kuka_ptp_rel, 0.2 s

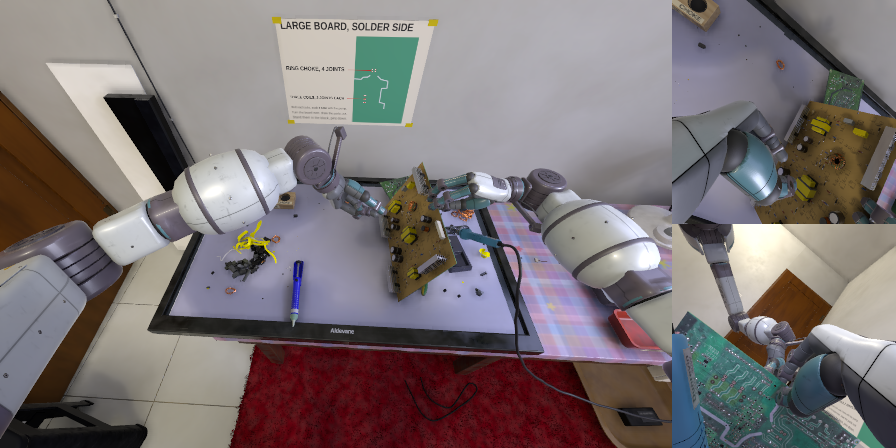R joints 60 48 -30 77 145 -79 -99, 697 -261 806, 8 80 -59, -6 60 80, 0, tips 22 51 152, 31 69 154, 6 70 153. L joints 87 31 -70 99 72 -65 121, 701 -107 775, -23 -87 -44, -46 -30 84, 12, tips 21 -35 153, 23 -81 155, 9 -55 93. Torso joints 373. Base. Head 0 52. Camera 231 0 1316, 62 0 -78, 0 -100 0

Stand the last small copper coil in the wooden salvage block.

R: PTP_REL {A1 0.03, A2 0.03, A3 0.02, A4 0.06, A5 0.01, A6 0.02, A7 0.05}
L: PTP_REL {A1 -0.57, A2 -0.73, A3 0.39, A4 2.52, A5 -1.14, A6 -1.57, A7 10.56}
L: GRIP(12.3)
